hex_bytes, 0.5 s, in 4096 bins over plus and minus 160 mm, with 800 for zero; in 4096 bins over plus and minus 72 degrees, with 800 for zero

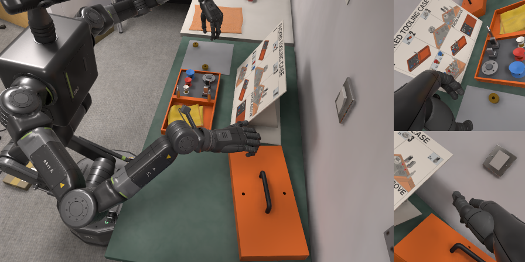R 132 709 528, 41 90 15, 89 -43 16, 0, tips 64 95 79, 23 77 104, 5 80 109, -13 75 104, -31 66 90. L 57 709 1155, 0 100 0, -58 0 81, 46, tips 15 -16 124, 23 -77 125, 6 -77 125, -10 -40 66, -21 -39 60. Base. Camera 862, 0 77 64, 100 0 0

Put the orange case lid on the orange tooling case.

49A9CEACB797810817FFF80080080080080080080080080080080080080080080080080080080080080085F800800800800800800800800800800800800800800800800800800
